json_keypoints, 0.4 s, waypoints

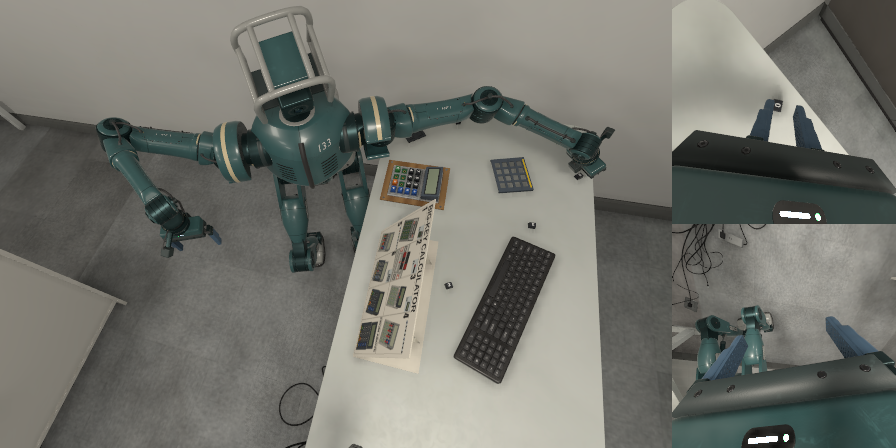R 277 -365 186, 0 0 -100, 0 -100 0, 110. L 168 887 67, -15 49 -86, 96 29 0, 28. Base. Camera 787 110 1134, -47 -5 -88, 12 99 -12
{"right": {"points": [276.9, -364.7, 306.3, 277.2, -299.6, 186.4, 277.1, -429.6, 186.3]}, "left": {"points": [185.6, 828.5, 170.0, 190.9, 894.1, 66.9, 144.5, 880.2, 67.0]}, "base": [0.0, 0.0, 0.000]}

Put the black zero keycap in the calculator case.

{"right": {"points": [276.9, -364.8, 306.2, 277.1, -299.8, 186.3, 277.0, -429.8, 186.2]}, "left": {"points": [183.4, 834.0, 156.6, 190.3, 901.6, 54.8, 143.6, 888.7, 54.6]}, "base": [-0.2, 0.0, 0.000]}
